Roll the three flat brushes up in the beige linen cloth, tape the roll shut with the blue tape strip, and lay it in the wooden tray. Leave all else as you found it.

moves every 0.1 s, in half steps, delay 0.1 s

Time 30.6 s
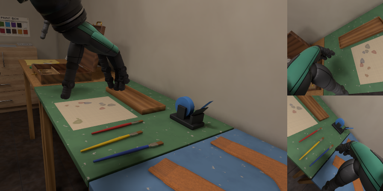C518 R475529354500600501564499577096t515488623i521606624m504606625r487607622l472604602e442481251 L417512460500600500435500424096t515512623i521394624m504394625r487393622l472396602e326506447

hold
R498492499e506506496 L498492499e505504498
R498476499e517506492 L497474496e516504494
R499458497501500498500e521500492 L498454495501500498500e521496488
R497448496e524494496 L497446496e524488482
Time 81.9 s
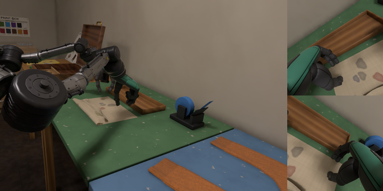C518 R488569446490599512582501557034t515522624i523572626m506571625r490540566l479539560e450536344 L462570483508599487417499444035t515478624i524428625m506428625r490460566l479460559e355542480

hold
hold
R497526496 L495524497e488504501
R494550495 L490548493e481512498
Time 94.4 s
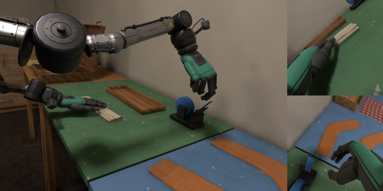C518 R549542406512591540560526424026t515526624i524567625m506567625r490540566l478539560e458509358 L448590438528594521425535444029t555396574i527357598m504347603r483355598l460377585e341562458

Li500499499m500499498
Li500499499
Li500499499
L497498496i500500499r500499500
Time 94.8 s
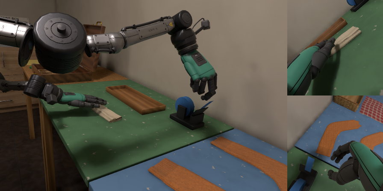C518 R549542406512591541560526424026t515526624i524567625m506567625r490540566l478539560e458509358 L448588438528594521425535444029t555396574i527357597m504347602r483356598l460377585e342562458

L487496485500494500500i500500499
L479498475500490500500
L485514480r500500499
L496528494r500501500
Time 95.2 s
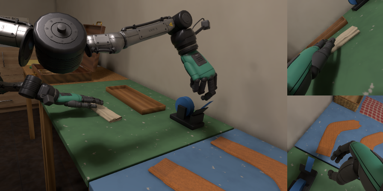C518 R549542406512591540560526424026t515526624i524567625m506567625r490540566l478539560e458509358 L445588434527594522427535441030t555396574i527356596m504347602r482355598l460377585e342563456

L503526504i500500501
L508514506
L515508511
L523504517r500500501
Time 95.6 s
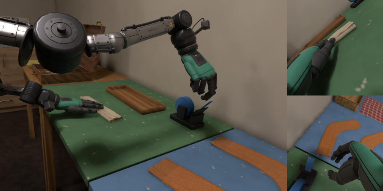C518 R549542406512591540560526424026t515526624i524567625m506567625r490540566l478539560e458509358 L446592435527594522427535441031t555396574i527356596m504346601r483355597l460377585e341563455

L527504523
L525504523m500502503e518492508
L516502514
L506498505i500501500m500503505
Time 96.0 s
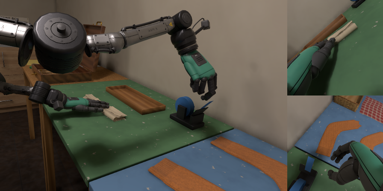C518 R549542406512591540560526424026t515526624i524567625m506567625r490540566l478539560e458509358 L451592439527594522427535441031t555396574i527356596m504345600r482354597l460377585e344562456

L500482500
L496464505m500503504r500501501
L479456536498504504500m500501500
L460460572497510507500e454480565
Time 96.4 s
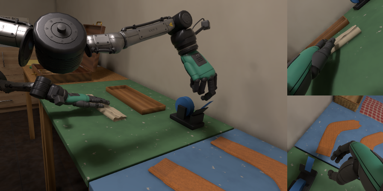C518 R549542406512591541560526424026t515526624i524567625m506567625r490540566l478539560e458509358 L451587441527594522427534441029t555396574i527357597m504348604r483355598l460377585e345561456

L452462588495512506500m500500499e442470577
L451462590495512506500m500501500e439464573
L451462590497510507500m500496495e437458568
L452462588497510507500e436452565
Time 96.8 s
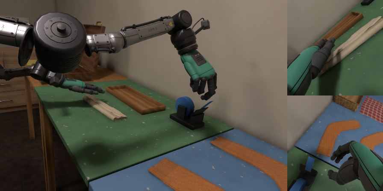C518 R548542406512591540560526424026t515526624i524567625m506567625r490540566l478539560e458509358 L440580459524596516420529447027t555396574i527357597m504352608r483355598l460377585e333556471

L452462588495512506500e435444562
L451464590495512506500e435436558
L451464590497510507500m500497496e436428552
L452464588497510507500m500501500e437422545
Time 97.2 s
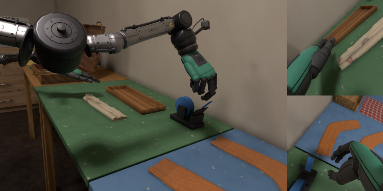C518 R549542406512591540560526424026t515526624i524567625m506567625r490540566l478539560e458509358 L430572479520597512415523454028t555396574i527357597m504349606r483355598l460377585e319543485

L452462588495510506500
L455464581495510506500m500496495
L474478552
hold
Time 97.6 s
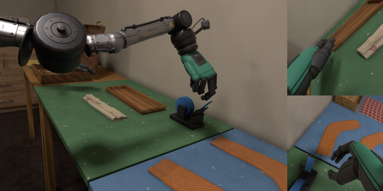C518 R548542406512591541560526424026t515526624i524567625m506567625r490540566l478539560e458509358 L420564497516598508410518460027t555396574i527357597m504351608r483355598l460377585e306526493

L500500500500500500500
hold
Lt501500500
Lt511507504i500504506m500498498r500501501
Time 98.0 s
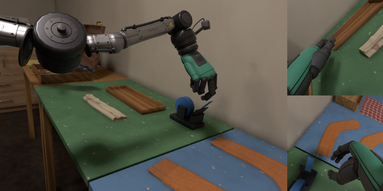C518 R549542406512591540560526424026t515526624i524567625m506567625r490540566l478539560e458509358 L420564497516598508410518460028t555396574i527357597m504349606r483355598l460377585e305524494

Lt523532520i499515515m501506505r500521515l501508507
Lt513562538i498524521m502527516r504572519l506542519
Lt479584544i497531520m502540518r507597484l515575501
Lt442585529m501531511r506574454l517570468
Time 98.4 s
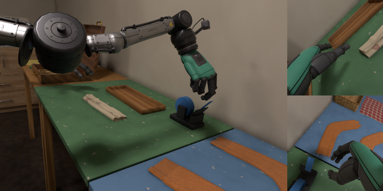C518 R549542406512591540560526424026t515526624i524567625m506567625r490540566l478539560e458509358 L420564497516598508410518460054t576440604i525375615m506368618r485407620l465405602e305524494

Lt451551512i499513506m500518504r503530452l505540460
Lt466528499r501505476l505508474
Lt488511497r500500493l504499491
Lt494506498r501500498l502499496
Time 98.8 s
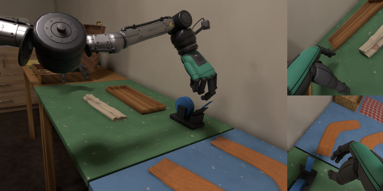C518 R549542406512591540560526424026t515526624i524567625m506567625r490540566l478539560e458509358 L420564497516598508410518460096t519508624i523396625m506393625r490460567l477462563e305524494

Lr500500499 B505500500
B513500501
B521500502
L505504504 B527500502
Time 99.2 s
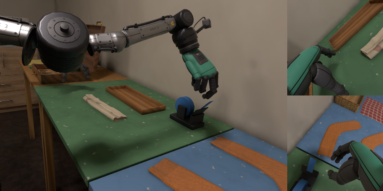C518 R551541408512590541560526424026t515526624i524567625m506567625r490540566l478539560e460509359 L422564499517598508410518460096t515512623i524396625m506393625r490460566l479461560e307524495

B530500501
B529500501
B524501502
B517501502
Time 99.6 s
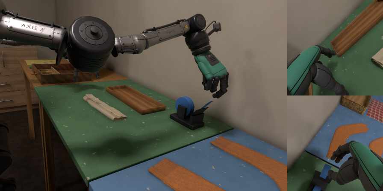C518 R562542417512591540560526424026t515526624i524567625m506567625r490540566l478539560e471509367 L433564507516598508410518459096t515512623i524396625m506393625r490460566l478461560e316524502

B508500501
hold
hold
hold
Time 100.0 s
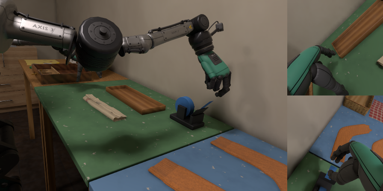C518 R564542419512591541560526425026t515526624i524567625m506567625r490540566l478539560e474509370 L435564509516598508411518459096t515512623i524396625m506393625r490460566l478461560e320524505

hold
hold
hold
hold
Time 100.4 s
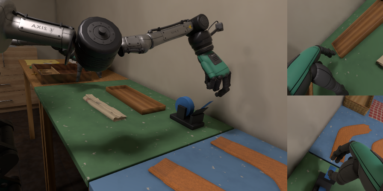C518 R564542419512591541560526425026t515526624i524567625m506567625r490540566l478539560e474509370 L435564509516598508411518459096t515512623i524396625m506393625r490460566l478461560e320524504

R495524496 Lt500496501i500501500m500501500
R492548494500502500500 Lt500491502i500507501m500507500
R493554497 Lt500486501i500511500m500512500
R496542500 Lt500488501m500512500
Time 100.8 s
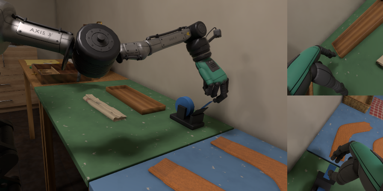C518 R563548418512591540560526424026t515526624i524567625m506567625r490540566l478539560e474513369 L434564509516598508411518459091t515506624i523403627m506398625r490460566l478461560e320524504

R497522501 Li500504498m500512500
Lm500505500
Lt499498498i500505500m500505500
Lt500505499i500501500m500501500
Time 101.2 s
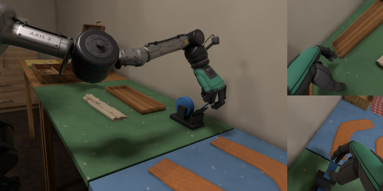C518 R563553418512591540559526424026t515526624i524567625m506567625r490540566l478539560e473516368 L434564509516598508411518459071t515496625i523409625m506410625r490460566l478461560e320524504

Lt500495500i500505500m500506499r500500499l500500499
Lt500501500i500501500m500501500r501500500l501500500
Lt500497500i500502500m500501500
Rt500502500i500498500m500497500 Lt500496500i500503500m500502500
Rt500504500i500496500m500495500 Lt500499500i500501500m501500500r499500500
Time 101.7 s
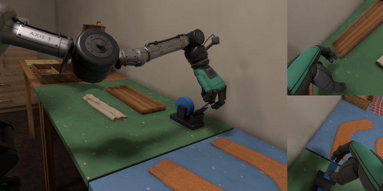C518 R563553418512591540559526424026t515526624i524567625m506567625r490540566l478539560e473516368 L434564509516598508411518459067t515495625i523413625m506414625r491460566l479461560e320524504

Ri500496500m500495500 Lt500497500i500502500m500502500r499500500
Rt500503500i500496500m500495500 Lt500500499i500499500m500499500
Rt500503500i500496500m500495500 Lm500499500
Ri500496500m500495500 Lt500501500
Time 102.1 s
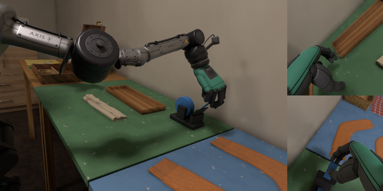C518 R563553418512591540559526424018t515530624i524563625m506562625r490540566l478539560e473516368 L434564509516598508411518459062t515492625i523415625m506415625r490460566l479461560e320524504

Rt500503500i500496500m500495500
Rt500503500i500496500m500495500
Rt500503500i500495500m500495500
Rt499503501i500495500m500495500
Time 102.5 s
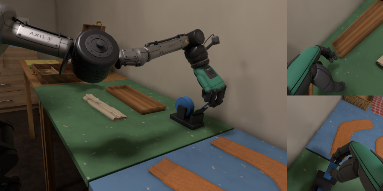C518 R563553418512591540559526424008t516533624i524558625m507555625r490540566l478539560e473516368 L434564509516598508411518459064t515493625i523414625m506414625r490460566l479461560e320524504

Rt499503501i500495500m500495500
Rt500504500i500495500m500494500
Rt500506500i500495500
Rt500506500i500495499
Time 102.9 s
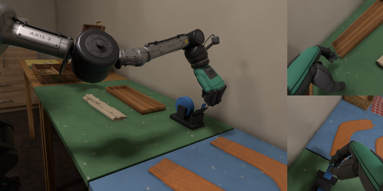C518 R563553418512591540559526424000t515537625i524552626m507549626r490540566l478539560e473516368 L434564509516598508411518459064t515493625i523414625m506414625r490460566l479461560e320524504

Rt500507500
Rt500509499
Rt500507498i499497499m499496498
Rt501511496i498495498m499493496r500500498l501500498
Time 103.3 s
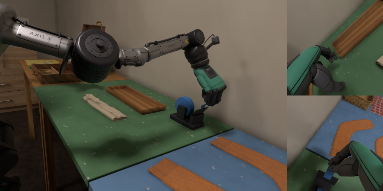C518 R563553418512591540559526424000t515539626i525549625m507550627r490540566l478539560e473516368 L434564509516598508411518459064t515493625i523414625m506414625r490460566l479461560e320524504

Rt501513496r500500497
Ri498495498r500500497l501500497
Rr500500497
Rr500500497l500500498
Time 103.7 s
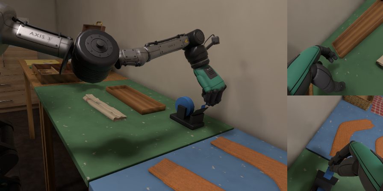C518 R563553418512591540559526424000t515540626i525548625m507550627r490540563l479539557e473516368 L434564509516598508411518459064t515493625i523414625m506414625r490460566l479461560e320524504

Rr500500497l500500498
R499498502r500500497l500500498
R493490510r500501498l500501498
R486482516r500501498l500501498
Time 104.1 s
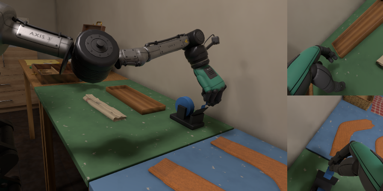C518 R563553418512591540559526424000t515540626i525549625m508550627r490540560l479540555e473516368 L434564509516598508411518459064t515493625i523414625m506414625r490460566l479461560e320524504

R484472519
R485460517r499501499l500501499
R480438515500496500500
R467430513500490504500r500501499
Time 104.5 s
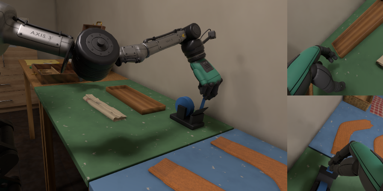C518 R560547422512591540560526424000t515540626i525549625m508550627r490541558l479541553e473515369 L435564509516598508411518459064t515493625i523414625m506414625r490460566l479461560e320524504

R440454520500474509500
R415488531502460514500
R405508533500454518500e496538467
R402510534500454518500
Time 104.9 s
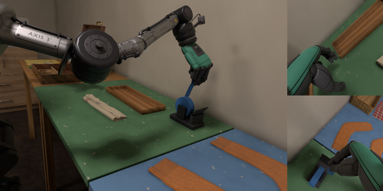C518 R547537427500591542571530436000t515540626i525549625m508550627r490542557l478541552e473517366 L434564509516598508411518459064t515493625i523414625m506414625r490460566l479461560e320524504

R401510533500454518500
R400508535502454519500
R402508536502454519500
R401510537501454516500
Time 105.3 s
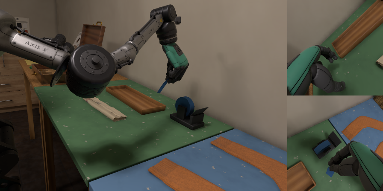C518 R525539434476589538584539463000t515540626i525549625m508550627r490542557l478541552e472524362 L434564509516598508411518459064t515493625i523414625m506414625r490460566l479461560e320524505

R401512537501452516500e495510497
R402518536500452518500e504494486
R405524533500454518500e509486485
R407534534502454519500e503498495
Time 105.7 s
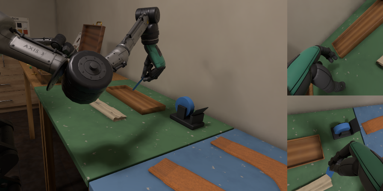C518 R503541442454585527587549494000t515540626i525549625m507550627r490542557l478541552e471526361 L434564509516598508411518459064t515493625i523414625m506414625r490460566l479461560e320524504

R409542534502454519500e491514509
R409548534501454516500
R411552535501454516500
R413554534501454516500
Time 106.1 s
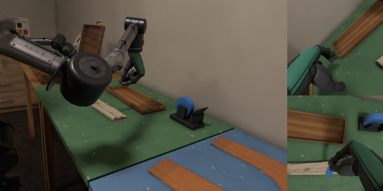C518 R482549448438578508578559523000t515540626i525549625m507550627r490542557l478541552e469528362 L434564509516598508411518459064t515493625i523414625m506414625r490460566l479461560e320524504

R414556533501456516500
R420550529502460514500
R452528517502476510500
hold
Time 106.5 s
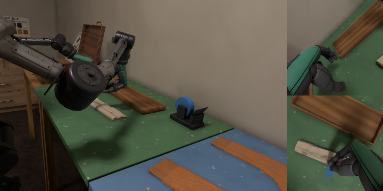C518 R463561455430571487559566546000t515540626i525549625m507550627r490542557l478541552e464534369 L434564509516598508411518459064t515493625i523414625m506414625r490460566l479461560e320524504

R501500498500500500500
hold
hold
hold
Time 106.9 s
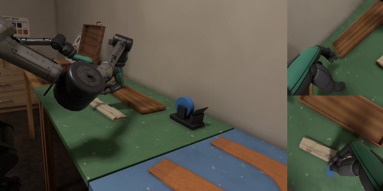C518 R461562455430570485556567549000t515540626i525549625m507550627r490542557l478541552e464534370 L434564509516598508411518459064t515493625i523414625m506414625r490460566l479461560e320524504

R509510509
R517522515
R517528515504500495500
R511530510509500491500
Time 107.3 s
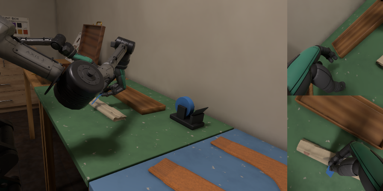C518 R464565457430570485556567549000t515540626i525549625m507550627r490542557l478541552e463534372 L434564509516598508411518459064t515493625i523414625m506414625r490460566l479461560e320524504

R506532505510500487500
R503530504510500487500
R502518501508500493500
R500508500504500497500
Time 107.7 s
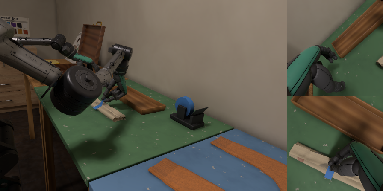C518 R465572459436576490562558553000t515540626i525549625m507550627r490542557l478541552e462537369 L434564509516598508411518459064t515493625i523414625m506414625r490460566l479461560e320524504

hold
hold
hold
R495498497510500487500t501510497i498496499m498495497
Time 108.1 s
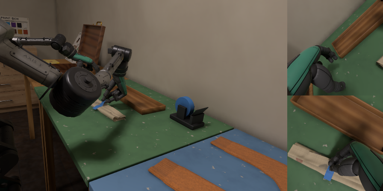C518 R465572459437577491562558554000t515540626i525549625m507550627r490542557l478541552e462537368 L434564509516598508411518459064t515493625i523414625m506414625r490460566l479461560e320524504

R492498494520500476500t500502498i499504500m499503498r500500503l500500502
R492500489524500472500t500491499i500514501m500515500r500499504l501498505
R491500491526500473500t501486499i500517500m500515500r500498508l500499504
R490502493525500474500t501486499i500516499m500514499
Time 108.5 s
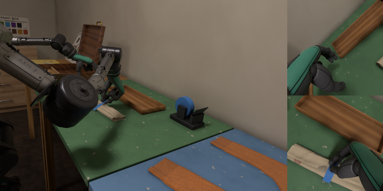C518 R465572458451587503570538560005t515537625i524555626m507559626r490541561l479540556e462540360 L434564509516598508411518459064t515493625i523414625m506414625r490460566l479461560e320524504

R490504493523500473500i500509499m500506499l500500502
R491506491524500472500t500498500i500505500e492512447
R489506490524498472500m500501500e490510447
R488506492524498472500i499501500l500500501
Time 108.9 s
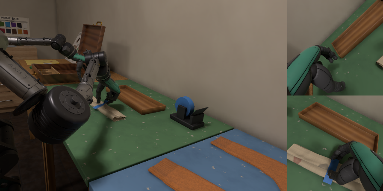C518 R464574457471594520576510565027t515526624i524568625m507567625r490540566l478540558e460544349 L434564509516598508411518459064t515493625i523414625m506414625r490460566l479461560e320524504

R490508493523500473500
R494508495525500474500i500499500
R495506497523500475500l501499501
R495504497514500484500
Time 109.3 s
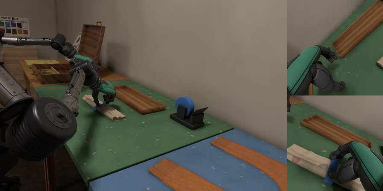C518 R463575456490593537575483564026t515527624i523568625m506568625r490540566l478540559e456547339 L434564509516598508411518459064t515493625i523414625m506414625r490460566l479461560e320524504

R496504498505500494500
Rt499498500m500499500
Rt499497500
hold
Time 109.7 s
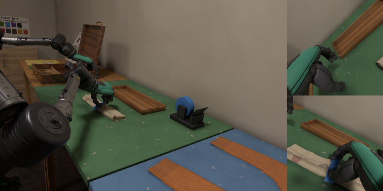C518 R462575456495591541573476564024t515529624i524568625m506568625r490540566l479539560e453549336 L434564509516598508411518459064t515493625i523414625m506414625r490460566l479461560e320524504

Rt499496501
hold
R502502501t499491501i500504500m500504500
R504504502t499484500i500509500m500509500
